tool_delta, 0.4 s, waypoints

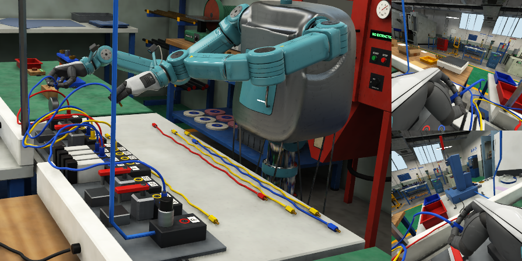R -454 444 1964, -22 56 -80, -96 0 26, 2, tips 18 34 106, 19 57 107, 7 45 63. L -216 393 1635, -76 60 24, 32 2 95, 2, tips 18 -34 106, 19 -57 106, 6 -45 63. Base. Camera 633, 2 28 96, 100 -6 0

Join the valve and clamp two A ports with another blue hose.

R464474509502513499498t501509495i502492496m500500500 L445550547506520505498t501491495i501508496m500500501 B500500500
